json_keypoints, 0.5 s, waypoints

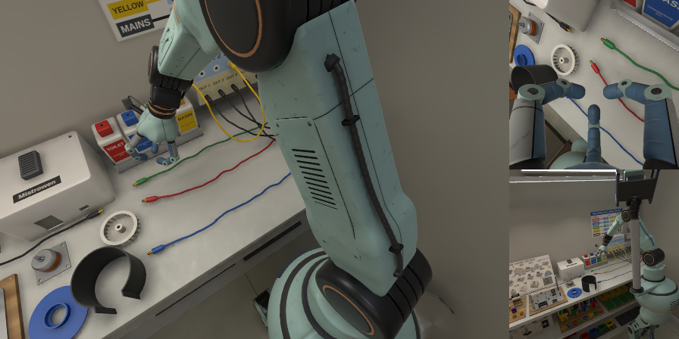R 483 206 163, 1 47 -89, 4 -88 -46, 27, tips 0 -22 133, 19 11 133, -19 11 133. Base. Head -32 58. Camera 28 174 695, 45 -28 -85, -53 -85 0
{"arm": {"points": [482.2, 150.5, 269.6, 482.4, 227.3, 174.4, 484.4, 185.3, 152.4], "thumb": [0.0, -21.9, 132.6], "index": [18.8, 11.2, 132.5], "middle": [-18.6, 10.6, 132.8]}, "base": [0.0, 0.0, 0.000], "head": [-0.557, 1.011]}

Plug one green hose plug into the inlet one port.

{"arm": {"points": [531.2, 177.4, 125.3, 541.2, 269.3, 45.1, 539.1, 231.7, 16.0], "thumb": [0.0, -22.3, 132.5], "index": [18.7, 11.2, 132.6], "middle": [-18.5, 11.2, 132.5]}, "base": [0.2, 0.0, 0.000]}
